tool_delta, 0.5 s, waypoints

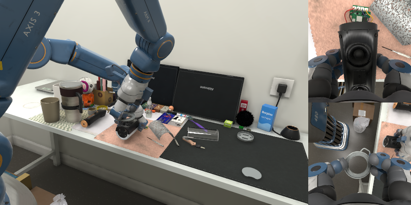R -73 252 585, -36 91 20, 33 -8 94, 41, tips 0 -34 108, 15 25 107, -16 34 110. L -68 415 817, 10 97 22, 92 0 -38, 51, tips 0 38 115, 15 -37 117, -15 -36 117. Camera 473, 2 36 93, 100 -5 0

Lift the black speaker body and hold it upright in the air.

R500500499500500500486t500506497i500500500m500489495 L521499412500498501485t500473488i500525490m500525490
